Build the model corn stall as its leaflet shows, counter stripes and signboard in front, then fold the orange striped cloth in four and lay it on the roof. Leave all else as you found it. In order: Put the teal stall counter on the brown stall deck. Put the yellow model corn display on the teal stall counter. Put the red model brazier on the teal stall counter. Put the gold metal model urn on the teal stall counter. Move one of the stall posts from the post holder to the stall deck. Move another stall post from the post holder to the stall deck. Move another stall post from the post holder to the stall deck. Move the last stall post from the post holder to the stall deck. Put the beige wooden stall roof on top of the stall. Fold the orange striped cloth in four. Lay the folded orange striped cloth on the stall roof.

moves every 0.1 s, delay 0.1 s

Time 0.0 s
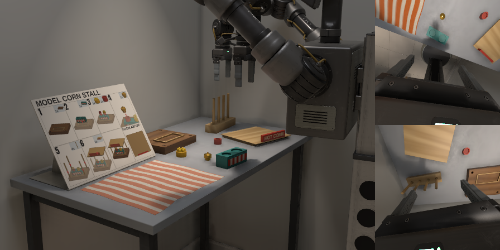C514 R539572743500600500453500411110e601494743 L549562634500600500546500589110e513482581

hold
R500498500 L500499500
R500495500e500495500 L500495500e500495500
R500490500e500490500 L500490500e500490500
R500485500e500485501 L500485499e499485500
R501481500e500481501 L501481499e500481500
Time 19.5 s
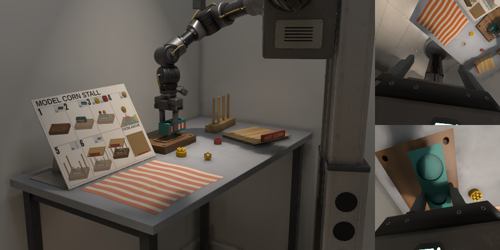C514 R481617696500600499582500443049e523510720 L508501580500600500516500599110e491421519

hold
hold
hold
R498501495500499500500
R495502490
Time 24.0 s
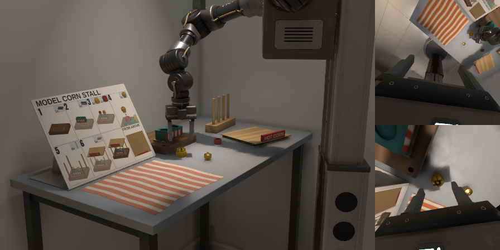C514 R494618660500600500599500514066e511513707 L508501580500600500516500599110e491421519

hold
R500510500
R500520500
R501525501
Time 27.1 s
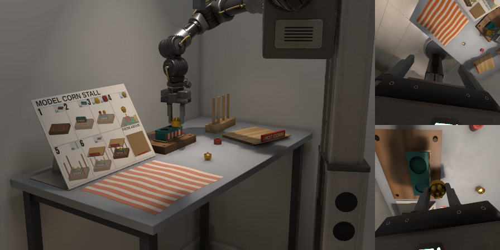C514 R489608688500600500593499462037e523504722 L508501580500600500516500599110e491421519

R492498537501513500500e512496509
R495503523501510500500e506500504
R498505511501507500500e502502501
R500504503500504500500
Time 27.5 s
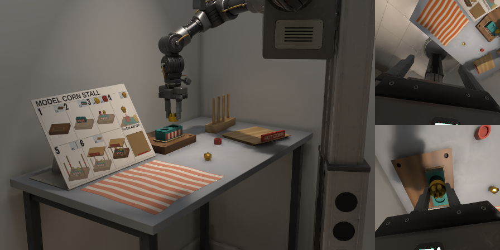C514 R486607702501600500585499447037e529502727 L508501580500600500516500599110e491421519

R500503500500503501500
R500502500
R500502500
hold
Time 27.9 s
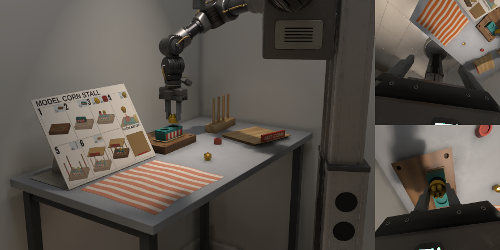C514 R486608702500600500583500444037e529503727 L508501580500600500516500599110e491421519

hold
hold
R501503500500500499500
R501507500
R500510500
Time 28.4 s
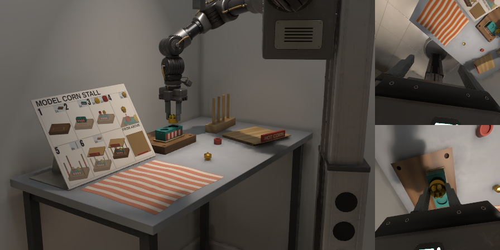C514 R486609702500600500583500444037e529503726 L508501580500600500516500599110e491421519

R500511499
R500511500
R500509500
R500505500
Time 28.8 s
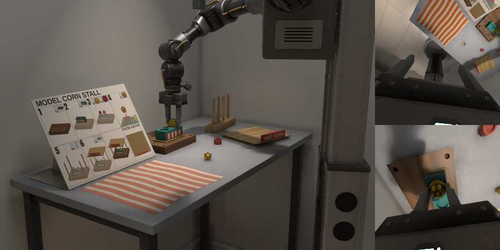C514 R486614702501600500583499444037e528506725 L508501580500600500516500599110e491421519

hold
hold
hold
R500501500500500500517
hold
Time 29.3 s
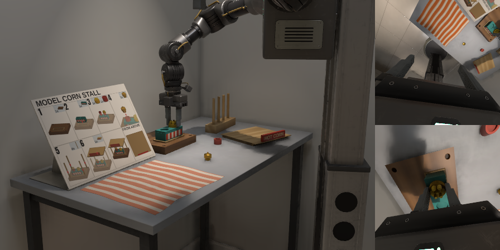C514 R486615702500600500583500444037e528507725 L508501580500600500516500599110e491421519

hold
hold
R500498500
R500488500
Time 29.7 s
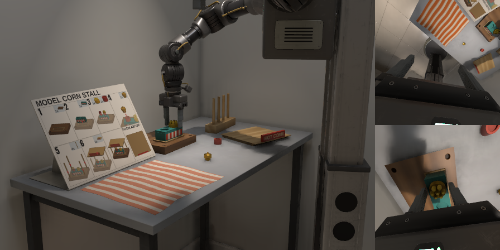C514 R486615702500600500583500444054e528507725 L508501580500600500516500599110e491421519

R502477500500500500504
R513474499
R526479499
R540491500e527491517
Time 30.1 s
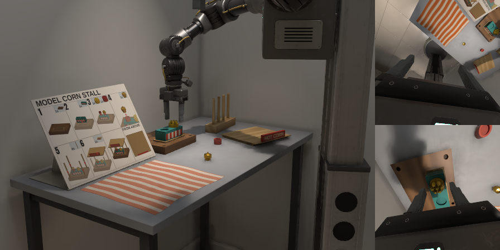C514 R488608702500600500583500444058e530503728 L508501580500600500516500599110e491421519

R549502500
R553509499
R553512499
R552515499
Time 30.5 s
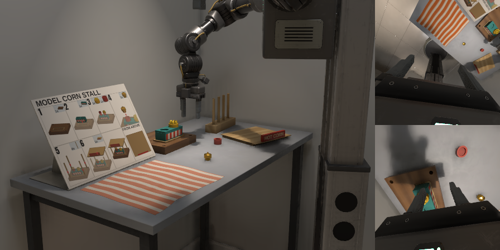C514 R506607702500600500583500444058e543502735 L508501580500600500516500599110e491421519

R549518499
R540519499
R530520500e515505504
R517517500
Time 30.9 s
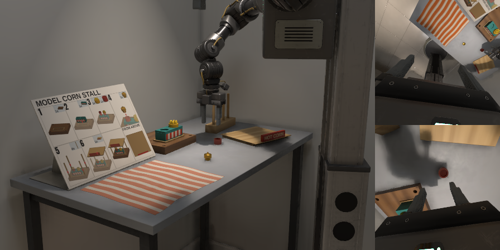C514 R526614701501600500583500444058e556505738 L508501580500600500516500599110e491421519

R509514500
R503510499
R501507500
R500504500
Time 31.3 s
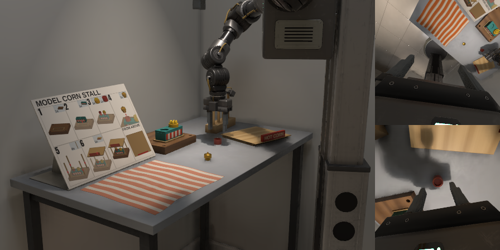C514 R531620702501600500583500444058e557507738 L508501580500600500516500599110e491421519

hold
hold
R500500500
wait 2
R501511500
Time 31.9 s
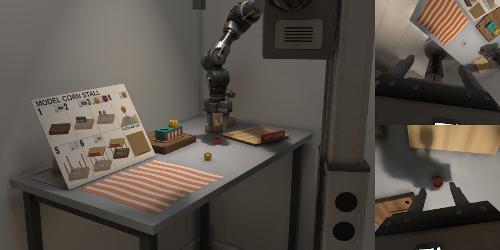C514 R531621702501600500583500444058e557508738 L508501580500600500516500599110e491421519

R501522500500500501500
R501524499
R500517500
R500511500
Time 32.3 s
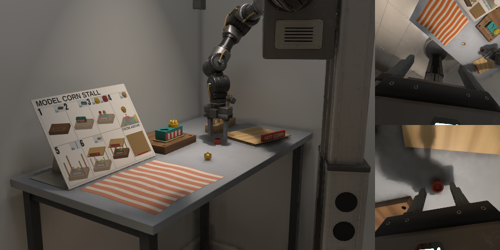C514 R531628702500600500583500444058e555512737 L508501580500600500516500599110e491421519

R500507500
hold
R500501500
hold
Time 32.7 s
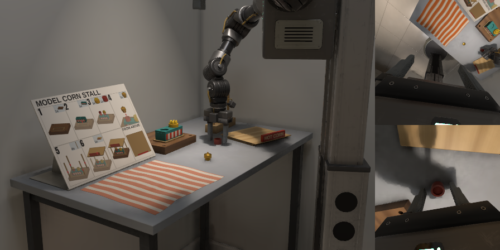C514 R531631702500600500583500444058e555514736 L508501580500600500516500599110e491421519

R500500500500500500462
hold
hold
hold
hold
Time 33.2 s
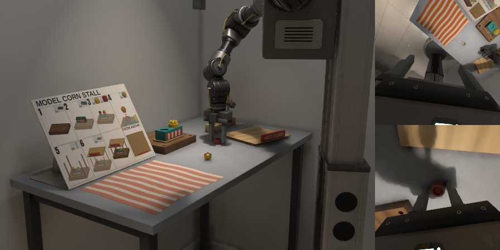C514 R531631702500600500583500444031e555514736 L508501580500600500516500599110e491421519

hold
hold
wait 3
R498488498
R493476495
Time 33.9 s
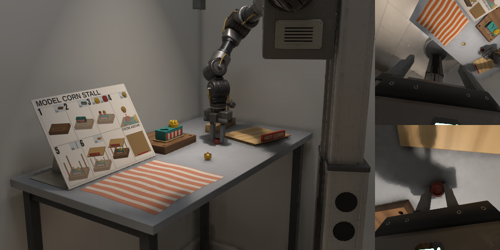C514 R531631702500600500583500444031e555514736 L508501580500600500516500599110e491421519

R479471486
R465475477e467492491
R455478472
R450480473
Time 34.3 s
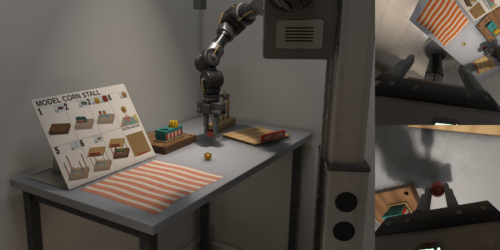C514 R521620695499600500583501444030e550510735 L509501580500600500516500599110e491421519

R449481479
R447480486
R446480494
R447482500e468487482
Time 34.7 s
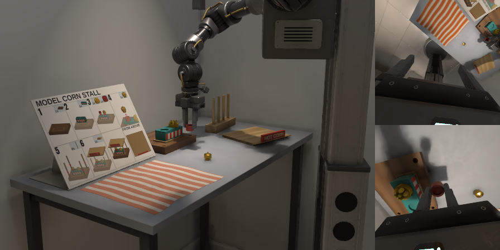C514 R500612688500600500583500444030e533508728 L508501580500600500516500599110e491421519

R451485503
R458489503
R470495503
R481500503501500501500
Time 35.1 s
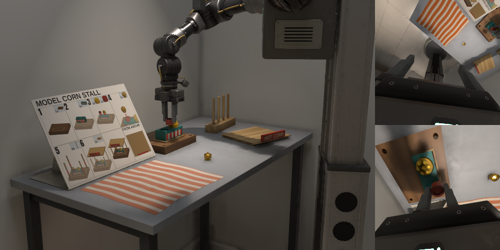C514 R481607688500600500583500444030e522504721 L508501580500600500516500599110e491421519

R491504502
R496505501
R499504500
hold
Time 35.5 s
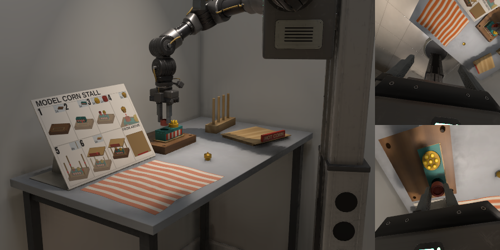C514 R477608689499600500583501444030e519504718 L508501580500600500516500599110e491421519

hold
hold
hold
R501503500499500499500
R500507500
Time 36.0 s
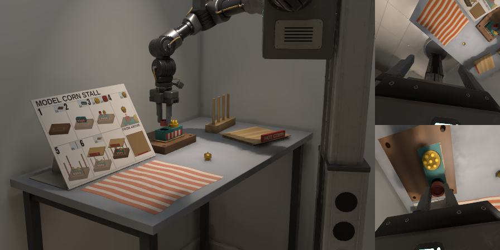C514 R477609689499600500583501444030e519505718 L508501580500600500516500599110e491421519

R500510500
R500511500
R500511500
R500509499
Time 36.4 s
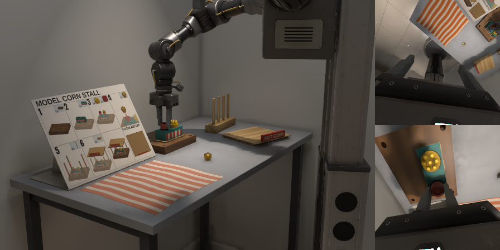C514 R477612689500600500583500444030e518507717 L508501580500600500516500599110e491421519

R501505500
hold
R500501500
hold
